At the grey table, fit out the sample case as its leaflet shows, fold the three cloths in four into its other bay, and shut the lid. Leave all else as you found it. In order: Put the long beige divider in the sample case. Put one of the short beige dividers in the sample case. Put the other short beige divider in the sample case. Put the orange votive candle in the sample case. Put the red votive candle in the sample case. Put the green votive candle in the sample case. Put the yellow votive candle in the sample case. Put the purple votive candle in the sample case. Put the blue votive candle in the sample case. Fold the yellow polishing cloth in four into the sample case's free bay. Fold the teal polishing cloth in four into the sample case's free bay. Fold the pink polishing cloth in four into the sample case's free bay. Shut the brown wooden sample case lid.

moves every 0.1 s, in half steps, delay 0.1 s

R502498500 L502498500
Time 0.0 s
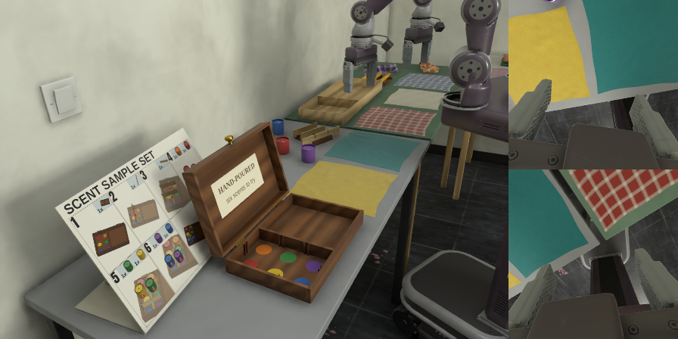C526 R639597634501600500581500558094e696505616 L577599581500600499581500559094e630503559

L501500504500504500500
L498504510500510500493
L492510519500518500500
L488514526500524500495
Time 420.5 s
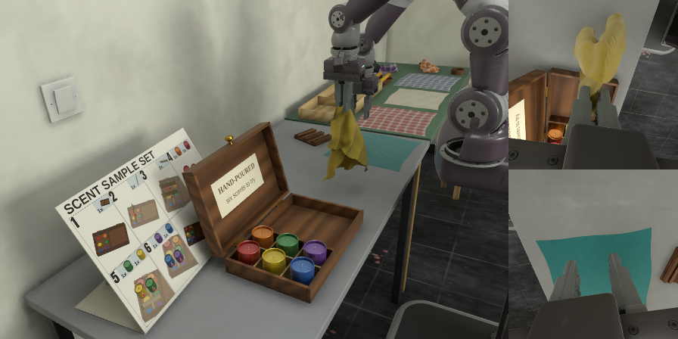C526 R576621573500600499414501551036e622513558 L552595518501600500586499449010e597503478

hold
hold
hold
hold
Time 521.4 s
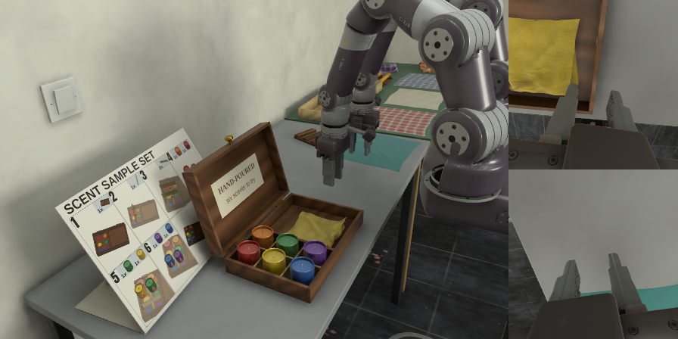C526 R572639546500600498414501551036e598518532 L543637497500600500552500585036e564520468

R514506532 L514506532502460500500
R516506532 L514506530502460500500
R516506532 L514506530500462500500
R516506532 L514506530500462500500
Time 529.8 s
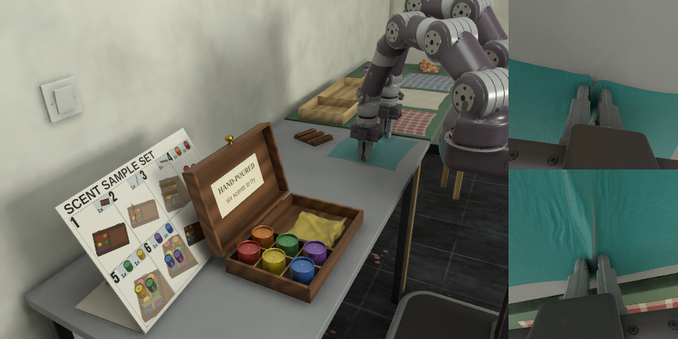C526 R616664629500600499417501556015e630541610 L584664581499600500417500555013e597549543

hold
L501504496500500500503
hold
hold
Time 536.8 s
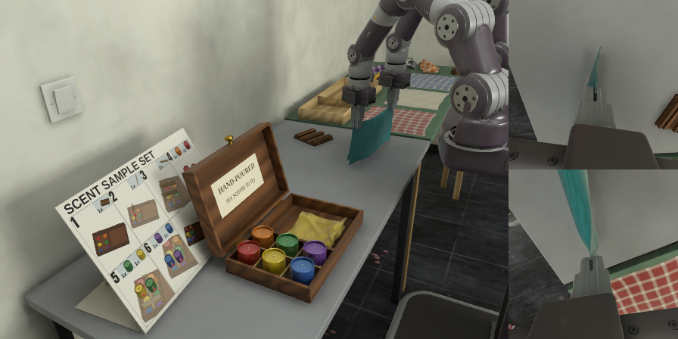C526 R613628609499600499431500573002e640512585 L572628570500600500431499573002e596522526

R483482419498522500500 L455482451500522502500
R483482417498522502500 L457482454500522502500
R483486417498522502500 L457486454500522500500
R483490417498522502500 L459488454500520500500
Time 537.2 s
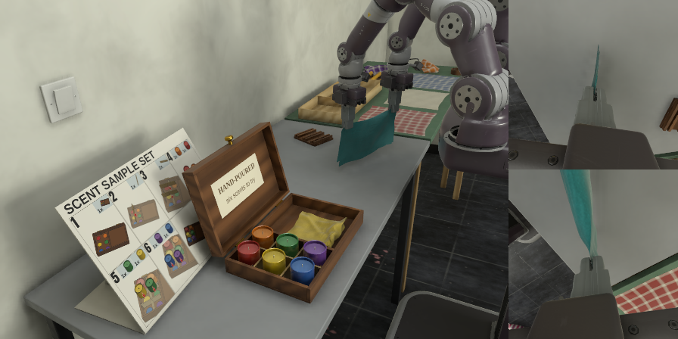C526 R610625593499600499443500582002e641508575 L563624560499600501444499583002e592519519

R481494416498522500500 L463494455498520502500
R481496416498522500500 L465496456498520502500
R483498419498522502500 L467498456500520502500
R481500416498520502500 L469500456500522500500
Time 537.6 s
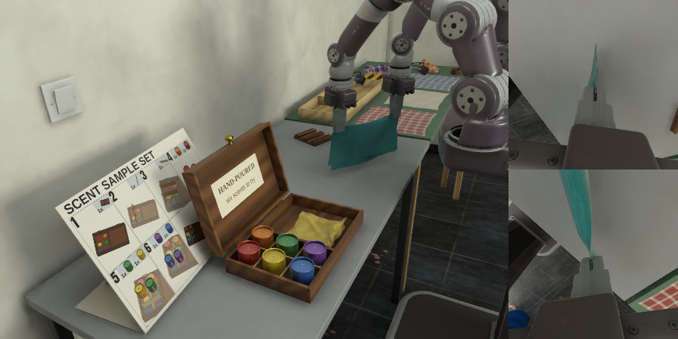C526 R605624574499600500459500591002e640506564 L554623550499600500459499591002e587517513

R481502416498520502500 L470502457500522500500
R481502416498522502500 L468502458500520502500
R482502420496522499500 L470500461500518502500
R484500425496518499500 L472500461500518502500
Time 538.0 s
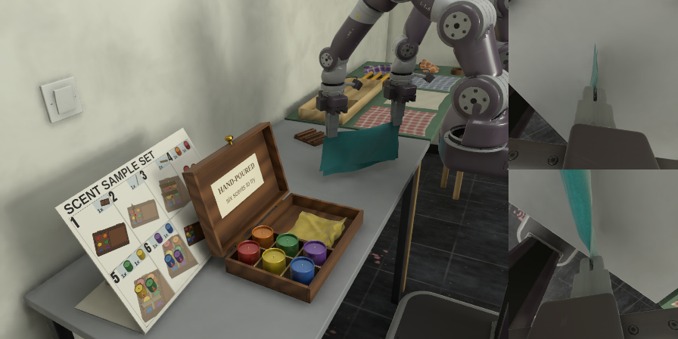C526 R602624559499600500471500596002e638506558 L548624542499600501471499596002e585516509

R487500436498516502500 L477500466498516500500
R489500446498514502500 L481500473498514500500
R492500459498510500500 L486498481500510502500
R496500472498506500500 L491498486500506502500
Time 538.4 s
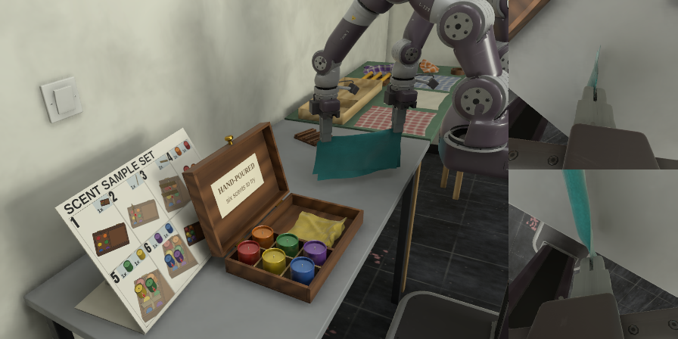C526 R599624546499600499483500598002e636507552 L543624535500600501483499599002e582516506

R499500485
hold
hold
hold
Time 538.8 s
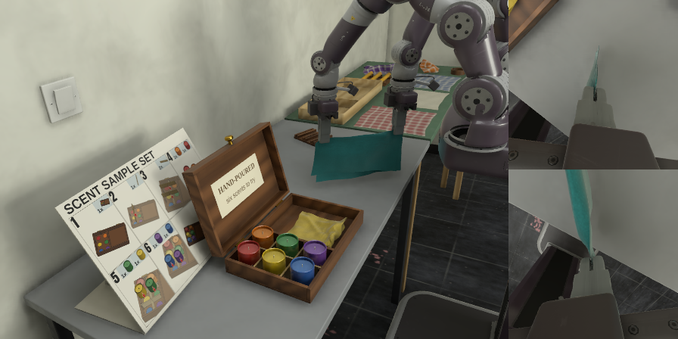C526 R599624544499600499484501599002e636507551 L542624534499600500484500599002e581516505

hold
hold
R502500500
L504500501
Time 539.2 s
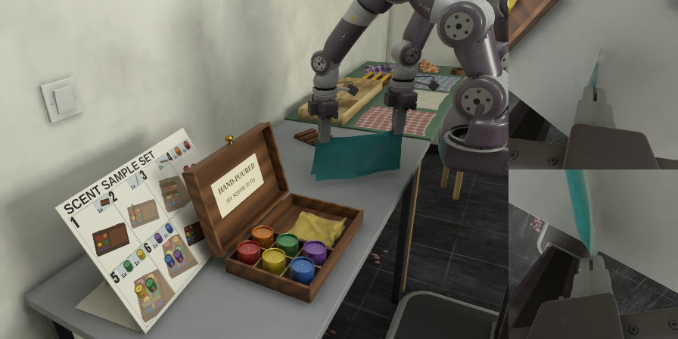C526 R599624544499600499484501599002e636507551 L542624534499600500484500599002e581516505

R504500501
hold
R502498500 L502498500
R502498500500502500500
hold
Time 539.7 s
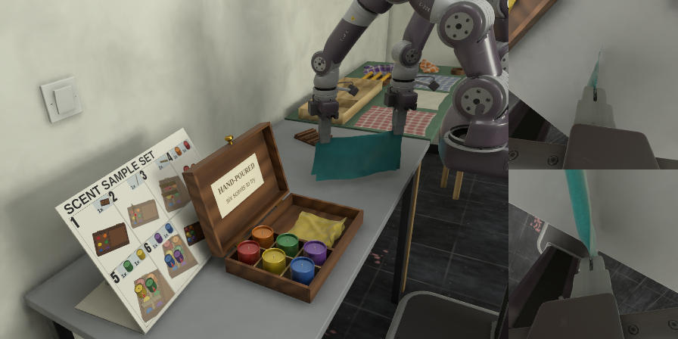C526 R599625545499600499484501599002e636507551 L542624535499600500484500599002e581516505

hold
hold
hold
R501512504 L501512504
R500528510 L499526512
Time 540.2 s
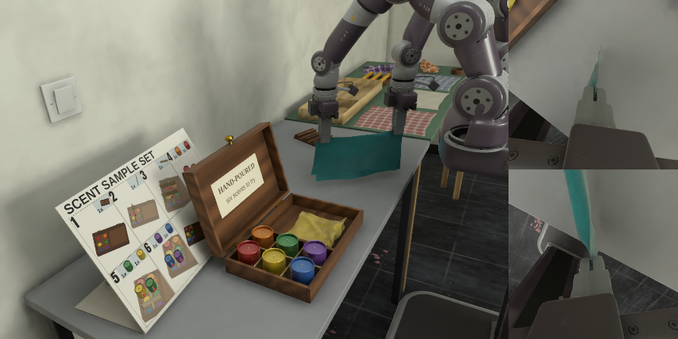C526 R599625545499600499484501599002e635508551 L542625535499600500484500599002e581517506

R498542520 L497540522
R496546530 L498546528
R496544538 L498544536
R495540544 L497540542
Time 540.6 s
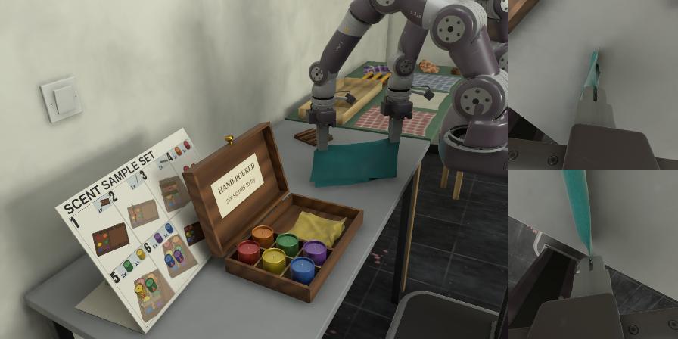C526 R598635551500600498484502599002e627513553 L541634541500600500484500599002e577524512

R494536546 L496536546
R496536546 L496536546
R494536546 L494536546
R494536546 L494536546
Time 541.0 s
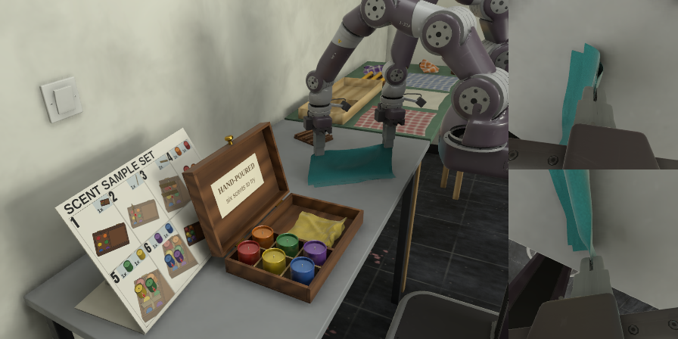C526 R596642559499600498484502599002e622518558 L540642549500600500484500599002e575530518

R494538546 L495538544
R495538544 L495538544
R497540542502500500500 L495540542
R495542542 L495540542
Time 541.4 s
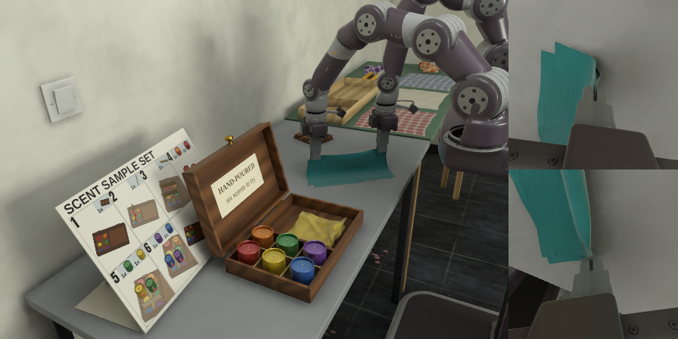C526 R595652570499600498484502599002e615527567 L538651560499600500484500599002e572543526

R494540540 L495540540
R496538538 L496538538
R497532532 L498532530
R496524526 L499522524
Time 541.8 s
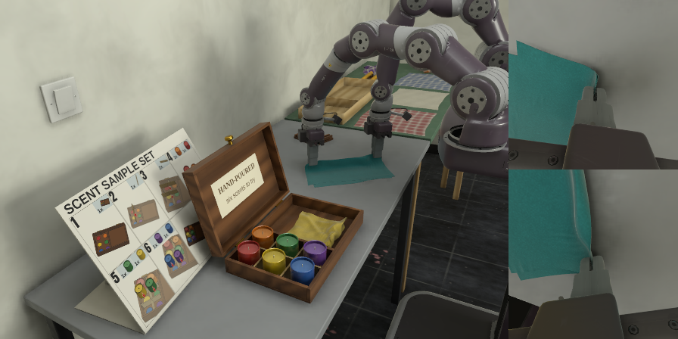C526 R593660578499600498484501599002e611534573 L537659568499600500484500599002e571553531

R499512516 L499512516
R501504513502500500518 L499504512502500500518
R499500512 L499500512
R499500514500500500517 L499500516500500500526
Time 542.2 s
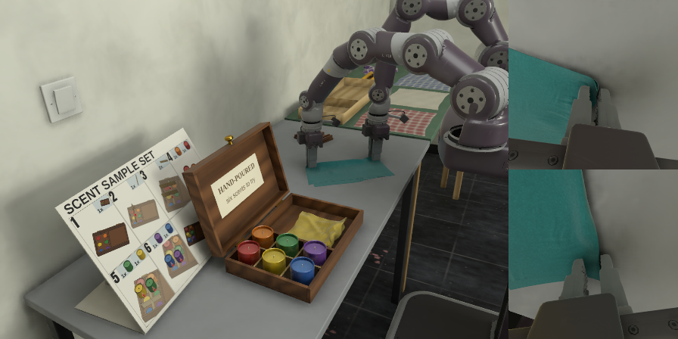C526 R593662581499600499484501599020e611536576 L537661571499600500484500599020e571557533

R498500518 L498500518
R497502522500500500504 L498500520500500500504
R497500522 L497498522
R498496520 L500498520
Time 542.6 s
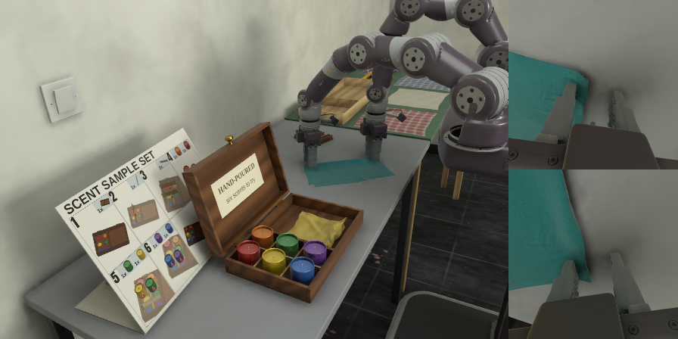C526 R592662585499600499484501599040e611537578 L536662575499600500484500599040e571559534

R499482516 L499484514
R500470508 L500470508
R502462502 L502462502
R503462497500500500504 L502460498502500500504
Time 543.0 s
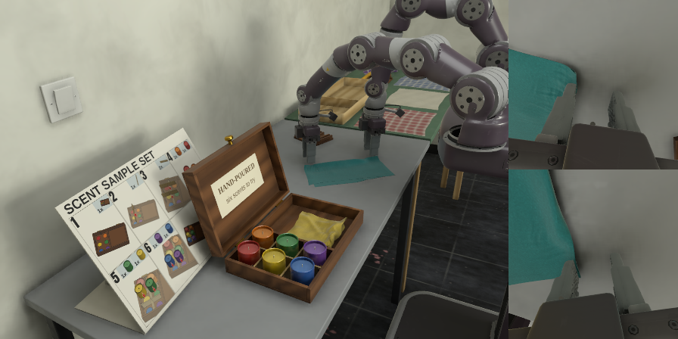C526 R592657588499600499484501599040e614533580 L535657578499600500484500599040e572558535

R501460496 L501458496
R501460496 L501458494
R503464497 L501464494
R501474496 L501474496
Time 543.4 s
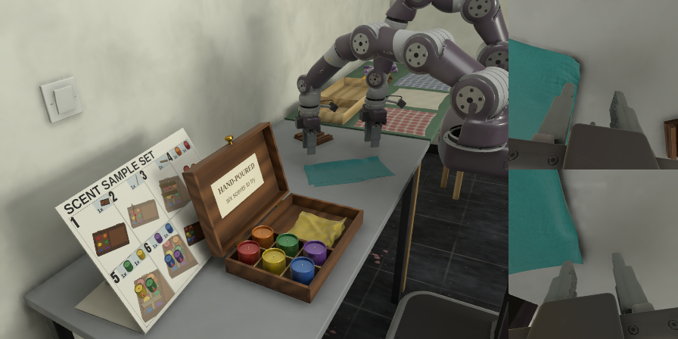C526 R592650588499600499484501599044e616528578 L535650578499600501484499599044e573553534

R501486496 L500486498
R500494498
hold
L502498498
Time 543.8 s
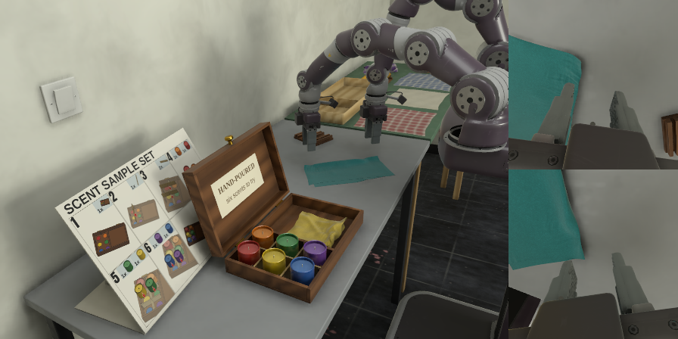C526 R592648588499600499484501599044e618526577 L535648578499600501484499599044e573551533

L503498497500502500500
R500498498502492500500 L504498491500508500500
R497498497502484500500 L508498483500516500500
R493498496500476500500 L511498476500524500500
